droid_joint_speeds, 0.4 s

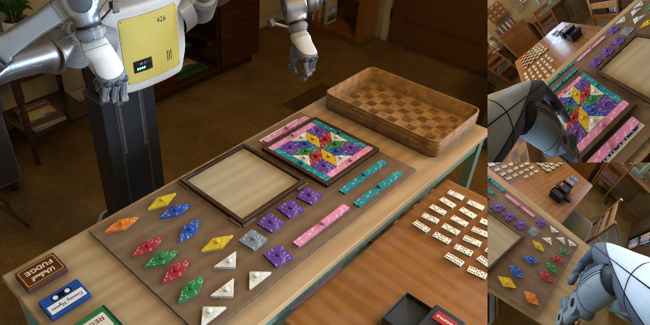R joints 64 88 -18 127 111 -110 61, 444 -351 453, -37 0 -93, 93 0 -37, 11, tips 17 31 122, 18 70 123, 7 47 80, -10 44 71. L joints 57 113 -67 128 -89 42 -155, 418 373 224, -14 -2 -99, -97 20 13, 11, tips 16 -31 122, 18 -70 124, 7 -47 80, -11 -43 71. Torso joints 709. Base. Camera 1460 -905 1092, -57 56 -60, 70 71 0

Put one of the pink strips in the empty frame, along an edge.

[0.00, 0.00, 0.00, 0.00, 0.00, 0.00, 0.00, 0.90, 0.000, 0.000, 0.000, 0.000, 0.000, 0.000, 0.000, 0.000, 0.000, 0.000, 0.000, 0.000, -0.35, -0.23, -0.19, 0.06, -0.90, -0.55, 0.48, 0.89, 0.000, 0.000, 0.000, 0.000, 0.000, 0.000, 0.000, 0.000, 0.000, 0.000, 0.000, 0.000, 0.000, 0.000, 0.000, 0.000]
